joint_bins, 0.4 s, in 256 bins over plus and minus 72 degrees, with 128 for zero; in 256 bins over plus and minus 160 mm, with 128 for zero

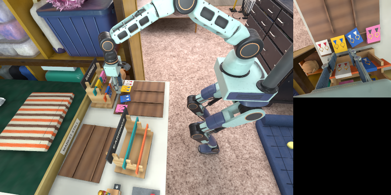R joints 5 56 32 62 -29 68 26, 665 111 48, 2 -1 -100, 3 100 -1, 47. Torso joints 273. Base. Camera 406 665 642, 12 -62 -77, -99 -10 -7

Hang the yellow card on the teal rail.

129 102 127 165 125 103 144 84 128 128 128 128
